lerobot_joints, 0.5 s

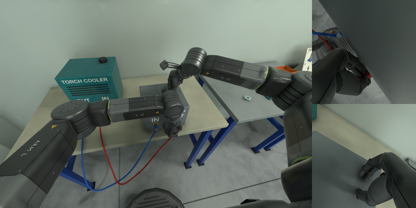R joints 89 45 -86 101 -117 69 -117, 539 -169 165, -4 12 -99, 100 -2 -4, 25, tips 15 27 124, 24 70 126, 6 64 124, -10 40 66, -21 39 60. L joints 75 -2 -89 88 -109 82 4, 373 -176 58, 9 -72 -69, 2 -69 72, 0, tips 17 -43 123, 21 -59 125, 6 -46 122, -10 -43 58, -22 -42 51. Torso joints 331. Base. Head -9 46. Camera 70 -14 564, 68 -10 -72, -15 -99 0
{"right_j1.pos": 89.3, "right_j2.pos": 45.1, "right_j3.pos": -86.4, "right_j4.pos": 100.6, "right_j5.pos": -117.5, "right_j6.pos": 69.3, "right_j7.pos": -116.9, "right_grip.pos": 26, "right_thumb_x.pos": 14.9, "right_thumb_y.pos": 27.1, "right_thumb_z.pos": 124.4, "right_index_x.pos": 23.7, "right_index_y.pos": 69.6, "right_index_z.pos": 126.1, "right_middle_x.pos": 6.3, "right_middle_y.pos": 64.1, "right_middle_z.pos": 124.4, "right_ring_x.pos": -9.6, "right_ring_y.pos": 40.2, "right_ring_z.pos": 65.8, "right_little_x.pos": -21.0, "right_little_y.pos": 38.8, "right_little_z.pos": 60.0, "left_j1.pos": 75.3, "left_j2.pos": -1.7, "left_j3.pos": -88.7, "left_j4.pos": 88.5, "left_j5.pos": -108.6, "left_j6.pos": 82.4, "left_j7.pos": 4.1, "left_grip.pos": 0, "left_thumb_x.pos": 16.7, "left_thumb_y.pos": -42.9, "left_thumb_z.pos": 123.2, "left_index_x.pos": 20.5, "left_index_y.pos": -58.6, "left_index_z.pos": 124.9, "left_middle_x.pos": 5.8, "left_middle_y.pos": -46.1, "left_middle_z.pos": 121.9, "left_ring_x.pos": -9.7, "left_ring_y.pos": -43.2, "left_ring_z.pos": 58.2, "left_little_x.pos": -21.7, "left_little_y.pos": -41.8, "left_little_z.pos": 51.2, "t1.pos": 331.1, "forward.pos": 0.0, "left.pos": 0.0, "turn_left.pos": 0.0, "pan.pos": -8.7, "tilt.pos": 45.7}

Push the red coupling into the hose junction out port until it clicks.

{"right_j1.pos": 87.9, "right_j2.pos": 44.7, "right_j3.pos": -87.2, "right_j4.pos": 99.6, "right_j5.pos": -116.6, "right_j6.pos": 68.8, "right_j7.pos": -117.4, "right_grip.pos": 34, "right_thumb_x.pos": 15.1, "right_thumb_y.pos": 27.6, "right_thumb_z.pos": 124.4, "right_index_x.pos": 23.7, "right_index_y.pos": 65.0, "right_index_z.pos": 125.1, "right_middle_x.pos": 7.3, "right_middle_y.pos": 85.6, "right_middle_z.pos": 130.5, "right_ring_x.pos": -9.7, "right_ring_y.pos": 40.2, "right_ring_z.pos": 65.2, "right_little_x.pos": -20.7, "right_little_y.pos": 38.7, "right_little_z.pos": 59.9, "left_j1.pos": 75.8, "left_j2.pos": -1.4, "left_j3.pos": -88.5, "left_j4.pos": 86.5, "left_j5.pos": -108.8, "left_j6.pos": 82.1, "left_j7.pos": 2.4, "left_grip.pos": 0, "left_thumb_x.pos": 22.8, "left_thumb_y.pos": -85.9, "left_thumb_z.pos": 93.2, "left_index_x.pos": 19.5, "left_index_y.pos": -35.0, "left_index_z.pos": 113.9, "left_middle_x.pos": 3.6, "left_middle_y.pos": -30.7, "left_middle_z.pos": 111.1, "left_ring_x.pos": -9.9, "left_ring_y.pos": -42.7, "left_ring_z.pos": 57.0, "left_little_x.pos": -21.4, "left_little_y.pos": -41.7, "left_little_z.pos": 51.2, "t1.pos": 330.4, "forward.pos": 0.2, "left.pos": 0.0, "turn_left.pos": 0.0, "pan.pos": -8.7, "tilt.pos": 45.7}
